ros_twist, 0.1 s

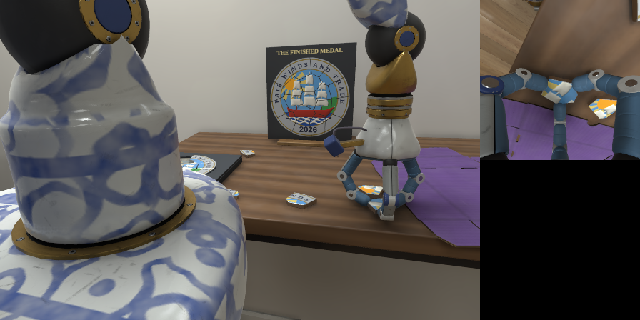R 344 -264 3, -1 0 -100, 100 9 -1, 34, tips 0 -25 132, 21 13 131, -22 12 132. Base. Camera -176 -211 246, 90 31 -30, 31 -95 -5

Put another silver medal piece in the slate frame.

twist: {linear: {x: 0.016, y: 0.044, z: 0.136}, angular: {x: 0.00, y: 0.00, z: -0.34}}
gripper: {position: 0.019}
thumb: {thumb_x: 0.000, thumb_y: 0.000, thumb_z: 0.000}
index: {index_x: 0.000, index_y: 0.000, index_z: 0.000}
middle: {middle_x: 0.000, middle_y: 0.000, middle_z: 0.000}
cmd_vel: {linear: {x: 0.000, y: 0.000}, angular: {z: 0.00}}
